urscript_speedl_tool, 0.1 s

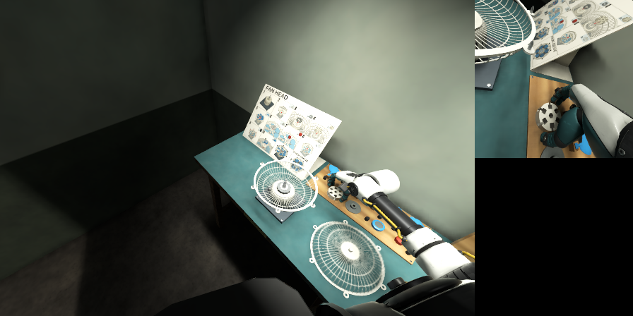R 412 682 460, 1 100 0, -16 0 99, 68, tips 15 6 124, 24 88 126, 6 88 126, -10 40 66, -21 39 59. Base. Head -15 46. Camera 708, 0 72 69, 100 0 0

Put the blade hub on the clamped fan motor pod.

speedl(in_tool([-0.005, 0.002, 0.031, 0.00, 0.00, 0.00]), a=5)
rq_move(75)
set_thumb([0.000, 0.000, 0.000])
set_index([0.000, 0.000, 0.000])
set_middle([0.000, 0.000, 0.000])
set_ring([0.000, 0.000, 0.000])
set_little([0.000, 0.000, 0.000])
set_base([0.000, 0.000, 0.00])
set_head([0.00, 0.00])
